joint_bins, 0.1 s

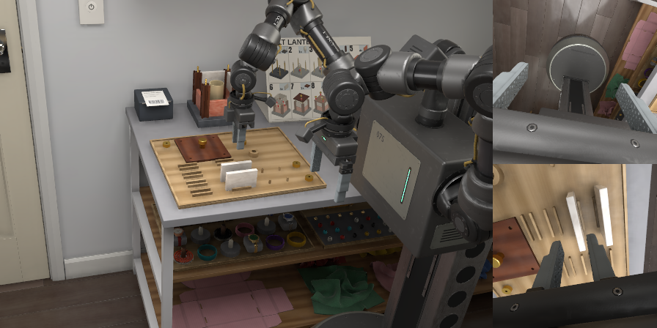R joints -27 136 29 130 -57 26 -20, 397 -369 137, 0 -1 -100, -1 100 -1, 30. L joints 162 15 -122 117 -45 56 -165, 370 112 307, 0 0 -100, 0 -100 0, 110. Torso joints 569. Base. Camera 932 1040 982, -32 -79 -52, -94 33 8

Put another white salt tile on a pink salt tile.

125 127 127 128 129 125 128 69 128 128 128 128 128 128 128 255 128 128 128 128
